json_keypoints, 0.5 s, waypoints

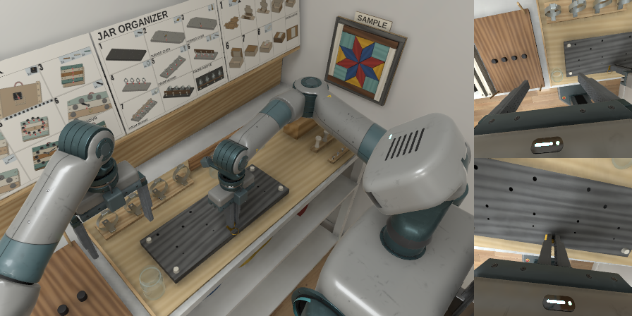R 470 -17 49, 0 -1 -100, 0 -100 1, 8. L 516 276 238, 0 0 -100, 0 -100 0, 128. Base. Camera 13 413 887, 52 -51 -68, -70 -71 0
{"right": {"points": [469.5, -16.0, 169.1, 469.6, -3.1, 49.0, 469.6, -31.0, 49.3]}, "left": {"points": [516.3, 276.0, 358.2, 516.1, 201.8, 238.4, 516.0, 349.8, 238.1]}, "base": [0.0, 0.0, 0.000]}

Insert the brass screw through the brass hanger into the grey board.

{"right": {"points": [469.0, -16.4, 166.1, 469.0, -7.3, 46.0, 469.1, -27.4, 46.2]}, "left": {"points": [516.0, 275.8, 358.3, 515.9, 201.7, 238.4, 515.9, 349.7, 238.3]}}
